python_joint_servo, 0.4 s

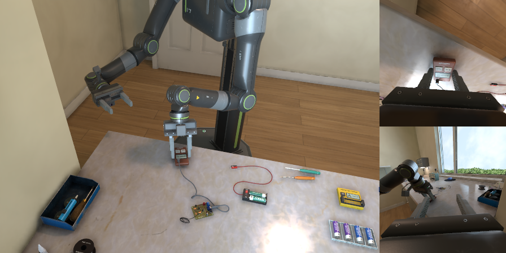R joints 40 -11 41 86 -80 80, 557 142 130, -12 99 -1, 99 12 0, 68. L joints 3 11 110 -13 -102 63, 433 368 22, 18 40 -90, -91 40 0, 47. Torso joints 711. Camera 820 1009 754, -43 -65 -63, -85 53 3
right.servo_j([0.695, -0.186, 0.719, 1.505, -1.404, 1.388])
right.gripper.move(0.068)
left.servo_j([0.045, 0.191, 1.923, -0.235, -1.774, 1.106])
left.gripper.move(0.047)
torso.move(0.711)

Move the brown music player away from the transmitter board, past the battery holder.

right.servo_j([0.694, -0.187, 0.721, 1.503, -1.403, 1.389])
left.servo_j([0.057, 0.332, 2.048, -0.091, -1.911, 1.126])
left.gripper.move(0.037)
